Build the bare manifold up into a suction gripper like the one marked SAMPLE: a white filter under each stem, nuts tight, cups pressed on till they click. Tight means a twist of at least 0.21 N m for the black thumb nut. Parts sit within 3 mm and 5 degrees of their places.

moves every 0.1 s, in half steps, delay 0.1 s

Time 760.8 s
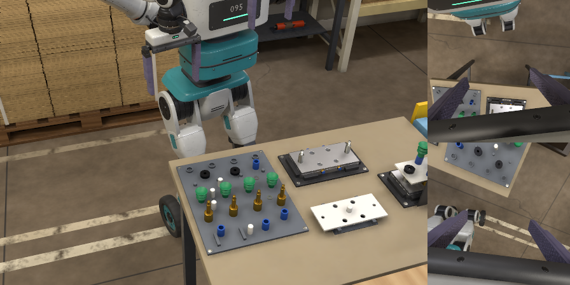C539 R472688536500600500414500449128e408628576 L543669598500600500586500552128e597616648

hold
B500500497
B500500490
B500500480
R498500500 B500500469
L498500500 B500500459
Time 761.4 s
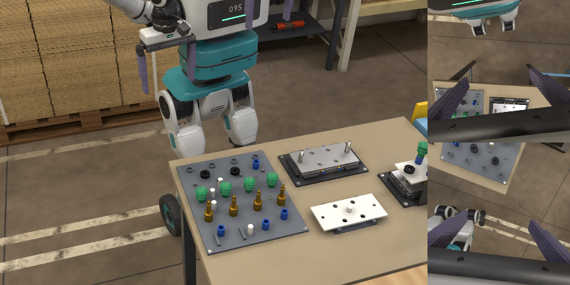C539 R467688537500600500412500452128e406628578 L540669596500600500588500548128e596616645

B500500451
R498500502 B500500444
B500500437
B500500431
L498500500 B500500426
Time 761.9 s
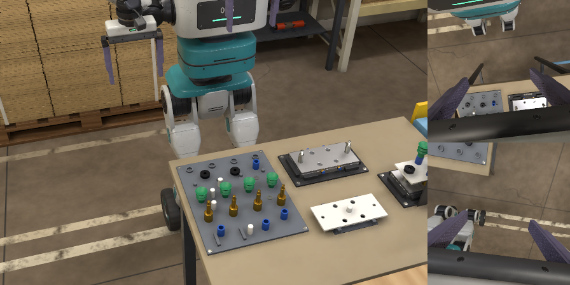C539 R441688547500600500404500472128e392628598 L526669589500600500596500529128e591616626

B500500423
B500500421
B500500420
B500500421
B500500424
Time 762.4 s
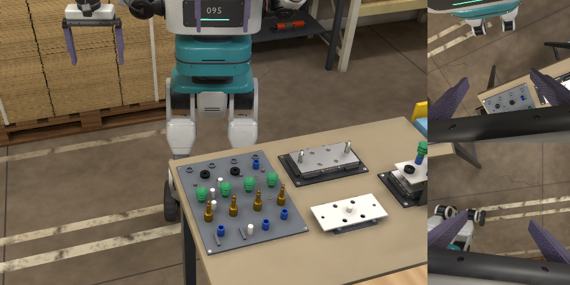C539 R411688568500600500400500501128e378628632 L503669584500600500600500499128e577616601

B500500428
R500500500 B500500432
B500500438
B500500445
B500500453
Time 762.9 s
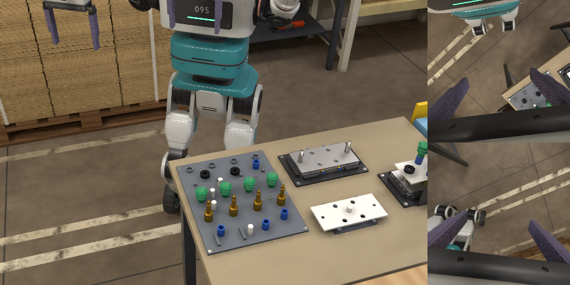C539 R389688596500600500404500529128e375628670 L482669586500600500596500472128e556616580

B500500462
R500500498 L502500498 B500500471
B500500481
B500500491
R502500498 B506500498
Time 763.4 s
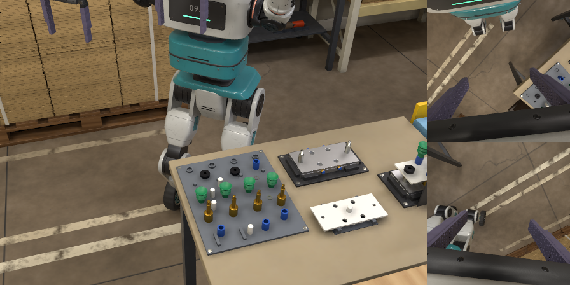C539 R383688607500600500407500538128e377628682 L475669587500600500593500462128e548616574

B519500500
B534500500
B547500499
B555500498
B557500498
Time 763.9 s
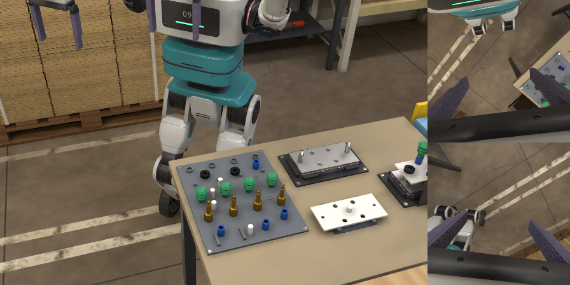C539 R377688592500600500407500538128e372628670 L469669572500600500593500462128e543616562

B555500499
B548500499
B536500499
B521500499
B508500502
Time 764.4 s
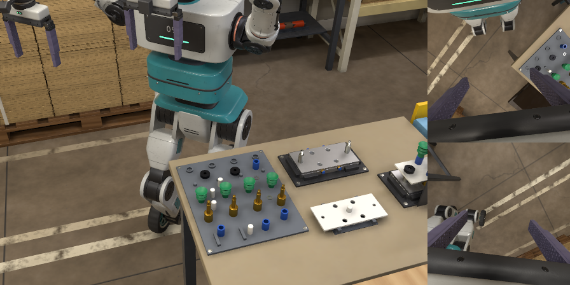C539 R367688568500600500408500538128e362628645 L459669548500600501592500462128e532616537

B505500513
B510500531
R499500494 L501502496 B517501547
R500502492 B522501557
L503500496 B523501560
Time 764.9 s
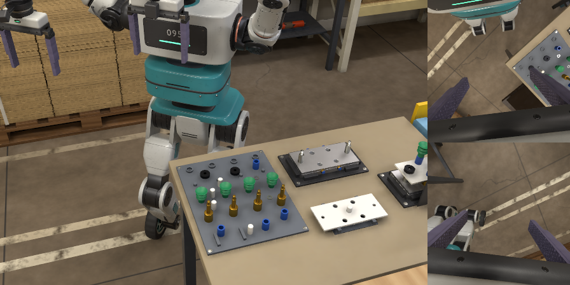C539 R372688547500600500404500526128e357628621 L466669539500600500597500474128e540616535

B520501555
B516501542
B509500524
B503500508
R497500505 L497500505 B500500501
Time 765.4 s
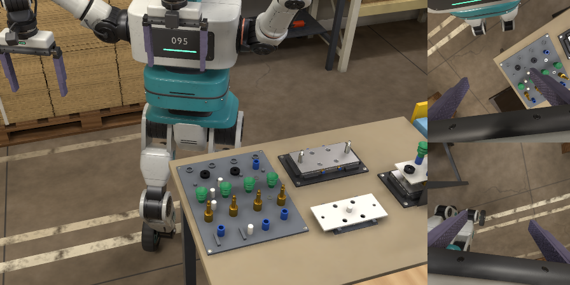C539 R381688526500600500401500513128e356627597 L475669530500600500599500487128e548616537

L497500504 B500500501
B501500504
R500500498 B502500506
B503500508
B504500509
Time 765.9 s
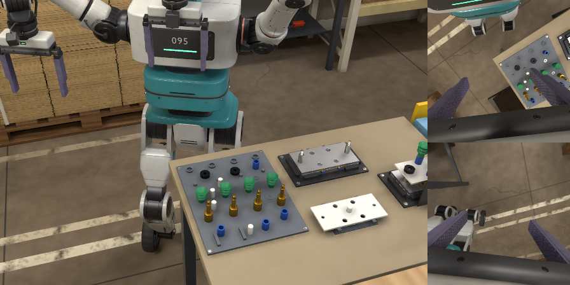C539 R382688525500600500401500512128e356628596 L476669531500600500599500488128e549616537

B504500510
B504500511
B504500512
B505500513
B506500515
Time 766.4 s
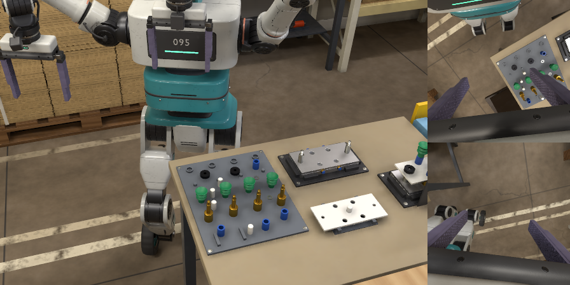C539 R385688519500600500400500508128e356628589 L478669528500600500600500492128e551616538

B506500516
B506500516
B506500516
B506500517
B506500517
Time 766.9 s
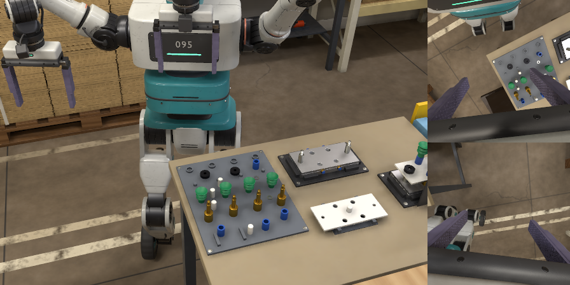C539 R391688509500600500400500501128e357628576 L483669525500600500600500499128e556616539

B506500517
B506500517
B507500518
B507500518
B506500517
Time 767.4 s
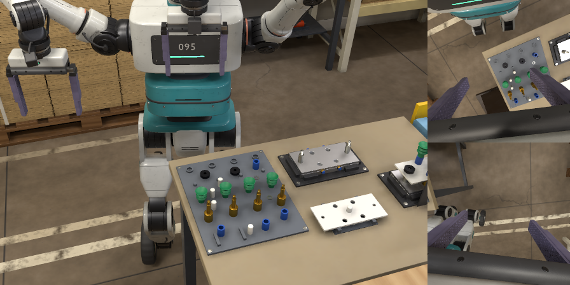C539 R396688501500600500400500495128e359628567 L488669522500600500600500505128e559616541

B506500516
B506501516
B506501515
B505500514
B505500513
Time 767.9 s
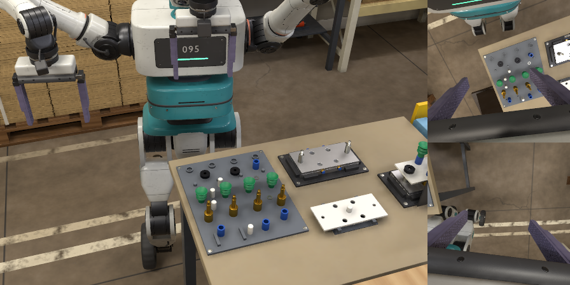C539 R403688493500600500401500489128e362628556 L493669519500600500599500511128e563616543

B504500513
B504500511
B504500510
B503500509
B502500507
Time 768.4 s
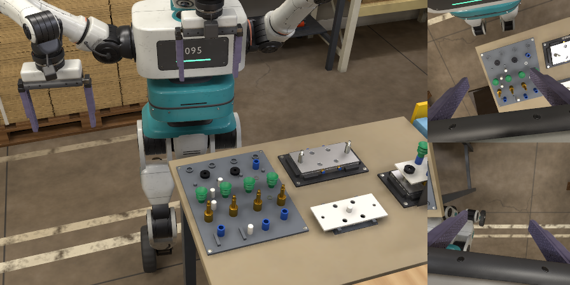C539 R408688487500600500401500485128e364628549 L497669518500600500599500516128e565616544

B502500505
B502500504
B501500503
hold
hold
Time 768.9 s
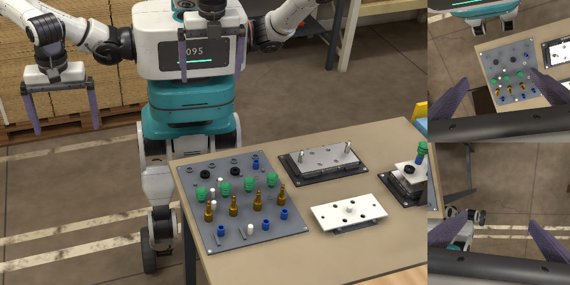C539 R409688485500600500401500483128e365628545 L498669517500600500599500517128e566616545

hold
hold
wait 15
L501514496500498500495
L504532493500494500481
L507554487500490500500
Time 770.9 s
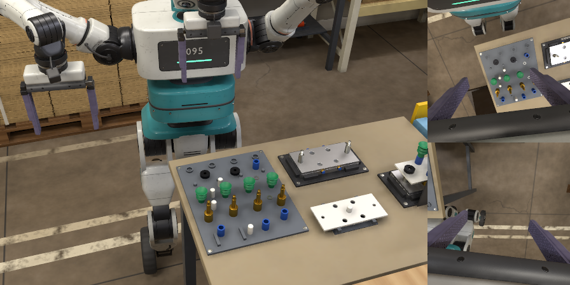C539 R409688485500600500401500483128e365628545 L498670517500600500598500518128e567616545

L508574481500486500473
L509588477500484500500e514522482
L509594475500484500484e510522482
L511596476500484500500e508524479
L511598476500482500485e507528477
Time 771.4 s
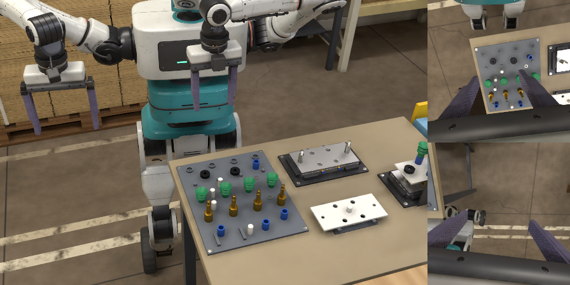C539 R409688485500600500401500483128e365628545 L500691512500600500595500530077e570622540

L509596475500482502500e503530474
L509596475500482502484e501530474
L511596476498482500500
L511596476498484500486
L509590477500484500500
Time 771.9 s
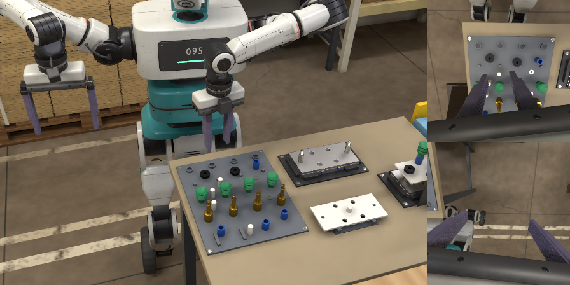C539 R409688485500600500401500483128e365628545 L503718505500600500589500546046e570630533

L508582479500486500495
L505560483498490500500e491520484
L504538489498492502500
L503518495
hold
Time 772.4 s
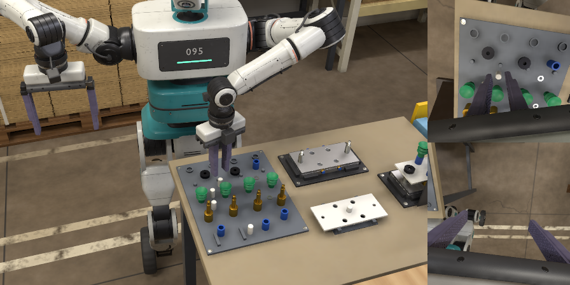C539 R409688485500600500401500483128e365628545 L505737500500600500583500556027e568638527

L500500500
hold
L500500500
L500510498
L501522496
L501530496
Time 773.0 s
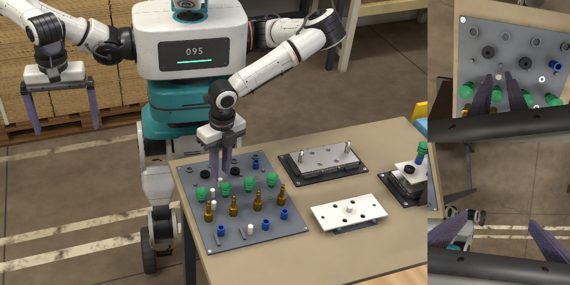C539 R409688485500600500401500483128e365628545 L505738500499600500583500556027e568639526

L498530498
L498522500
L500512500
hold
L500502500
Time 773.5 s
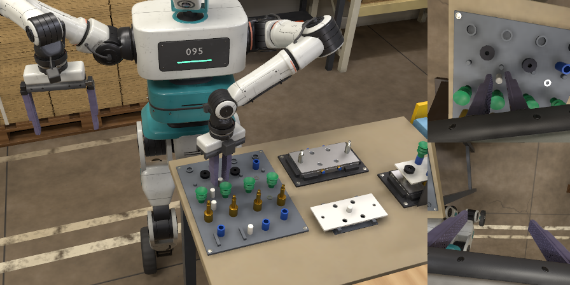C539 R409688485500600500401500483128e365628545 L505745500500600500583500557027e567642524

L500500500500500500474
hold
L500500500
hold
hold
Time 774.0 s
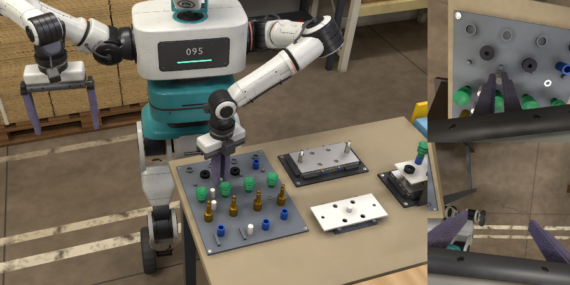C539 R409688485500600500401500483128e365628545 L505745500500600500583500556013e567642524

hold
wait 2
L502484500
L505468503
L519454508
L530450512500498498500e531468531
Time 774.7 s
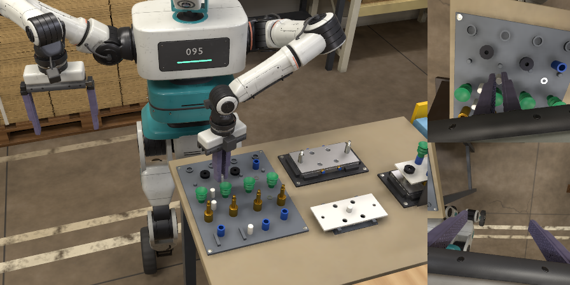C539 R409688485500600500401500483128e365628545 L506740500500600500583500556013e568641525

L534460515500490498500
L534478515500482500500
L543488519502474500500
L557488522502470500500
L570488528500466498500
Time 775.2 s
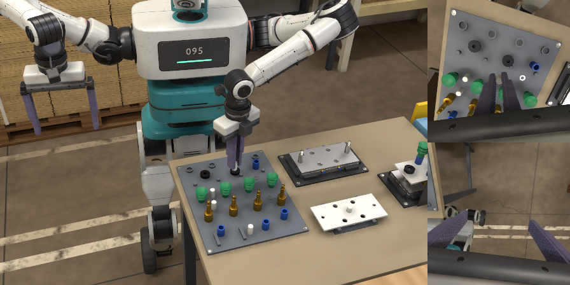C539 R409688485500600500401500483128e365628545 L517732504499600500573500569013e578635533

L581488534500464498500e561488563
L586486538500464500500
L587486536502464500500e579522575
L587488536502464498500e582546571
L589488536500464498500e576558578
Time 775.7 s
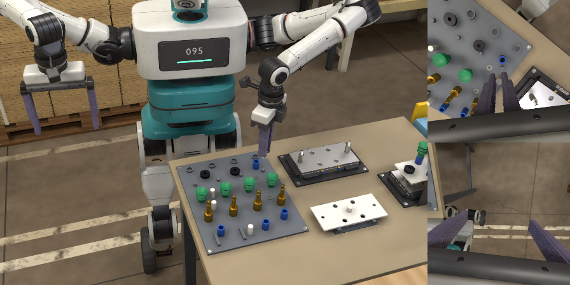C539 R409688485500600500401500483128e365628545 L539729514499600500546501589013e597636552

L589486536500464498500e569564585
L589486536502464498500e557566585
L589486536503464496500e546570585
L589488536501464496500
L587488536500464498500
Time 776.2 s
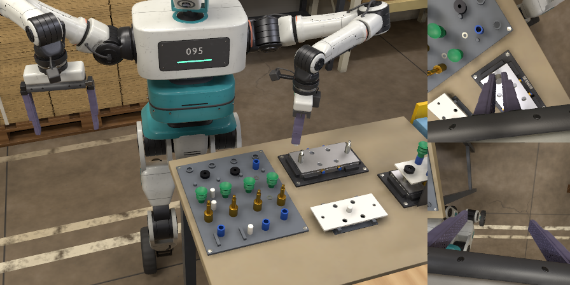C539 R409688485500600500401500483128e365628545 L563725524499600499513501599013e615654576

L585488533502466498500
L572492527503466496500
L557498522503466496500
L546506517500476498500
L538518516500486498500
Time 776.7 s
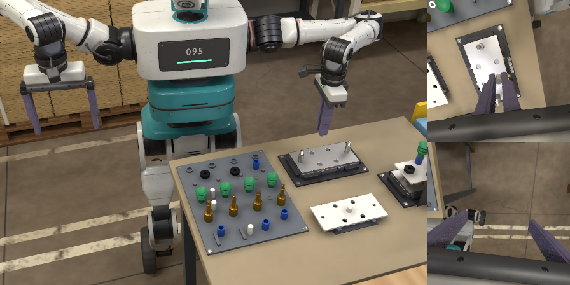C539 R409688485500600500401500483128e365628546 L581723532499600500481500598013e618670595

L532542513
L525562509
L515558505500500500500
L505540503
L500520500
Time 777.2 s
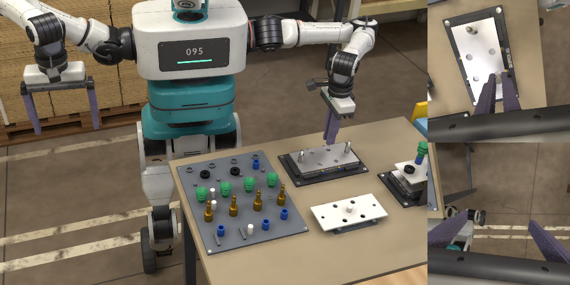C539 R409688485500600500401500483128e365628545 L588736535500600501477499597013e618678602

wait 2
L500500500
hold
L500504498
L503508496
L503508496
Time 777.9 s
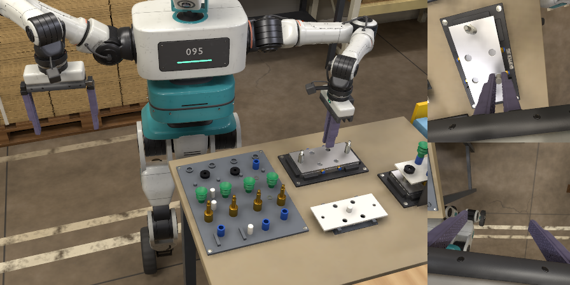C539 R409688485500600500401500483128e365628545 L588738534500600500477500597013e617678603

L502508498
L502508498
L500510500
L500512500
L502498500
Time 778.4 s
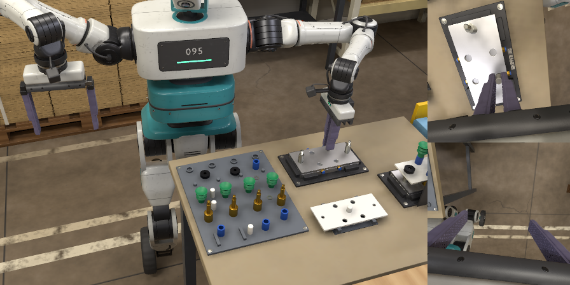C539 R409688485500600500401500483128e365628546 L588740534500600500478500597013e617678603

hold
hold
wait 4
L500504500
L500508500
L502510500
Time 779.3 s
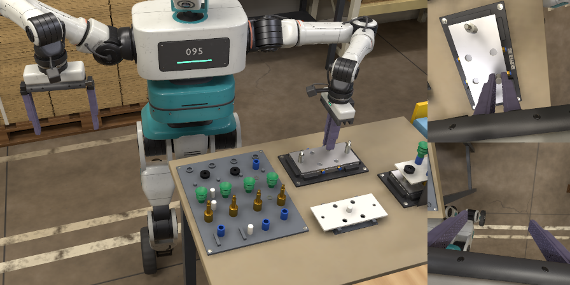C539 R409688485500600500401500483128e365628545 L588740534500600500477500597013e617678603

L502510500
L502510500
L502510500
hold
L502500500
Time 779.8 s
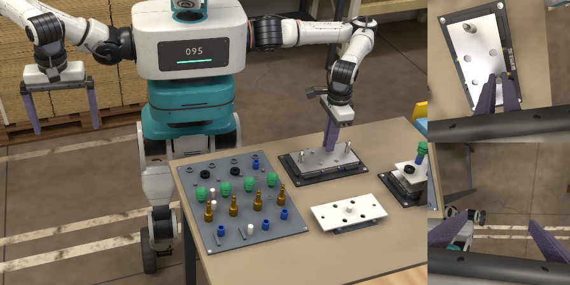C539 R409688485500600500401500483128e365628545 L588741534500600500478500597013e617678603

hold
hold
hold
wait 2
L500502500
L500504500
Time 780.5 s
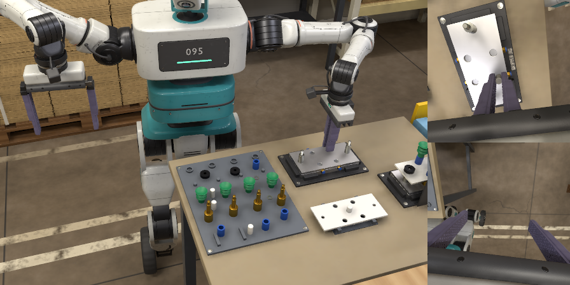C539 R409688485500600500401500483128e365628545 L588741534500600500477500597013e617678603

L500506500
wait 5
L500508502
L502506502
L502506500
hold
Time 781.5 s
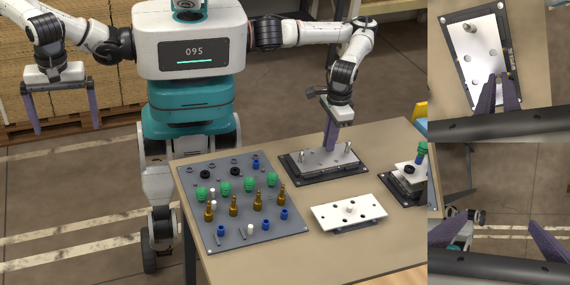C539 R409688485500600500401500483128e365628545 L588741534500600500478500597013e617678603

L502506498
hold
L501508496
L500506498
L498506498
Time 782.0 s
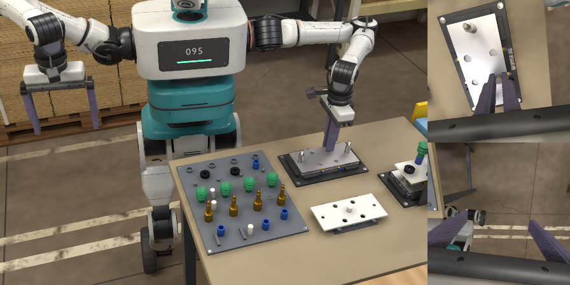C539 R409688486500600500401500483128e365628545 L588741534500600500477500597013e618678602

hold
L496506499
hold
L498506502
L497506504
